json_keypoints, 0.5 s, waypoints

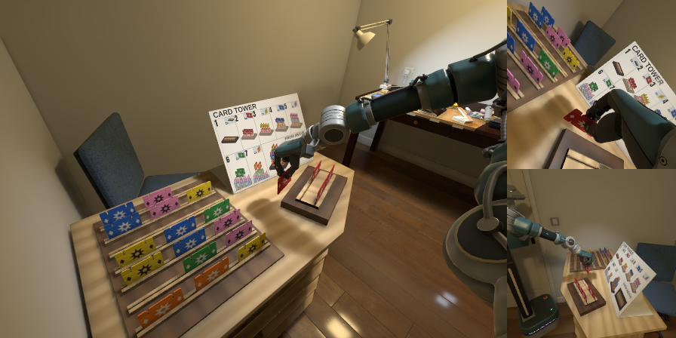R 361 -544 135, 1 -8 -100, 97 -23 3, 0, tips 15 40 124, 23 52 125, 6 52 125, -10 42 56, -22 41 51. Base. Camera 253 30 544, 29 -78 -56, -93 -36 2
{"arm": {"points": [358.9, -534.3, 254.3, 350.8, -542.1, 134.4, 370.3, -546.6, 135.1], "thumb": [14.8, 39.6, 123.7], "index": [23.3, 52.2, 125.1], "middle": [5.8, 52.0, 125.1], "ring": [-9.7, 42.4, 56.1], "little": [-21.6, 41.1, 51.3]}, "base": [0.0, 0.0, 0.000]}

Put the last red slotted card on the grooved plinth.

{"arm": {"points": [295.7, -592.9, 233.9, 288.1, -603.6, 114.3, 307.8, -607.1, 115.0], "thumb": [16.1, 50.9, 119.6], "index": [21.9, 46.3, 122.8], "middle": [5.4, 46.4, 122.5], "ring": [-9.8, 42.5, 55.8], "little": [-21.2, 41.1, 51.3]}, "base": [0.0, 0.3, 0.000]}
